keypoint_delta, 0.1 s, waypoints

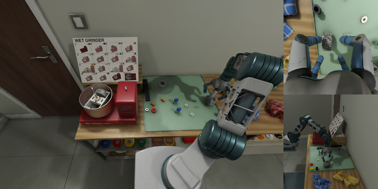R 497 659 512, -1 100 0, -76 0 65, 80, tips 0 -49 158, 49 0 157, 0 50 158, -49 0 158. Base. Camera 775, 0 79 62, 100 0 0

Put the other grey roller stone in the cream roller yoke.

R510503500505499499497500504t500499499i500500500m500500500r499500499 B500500500
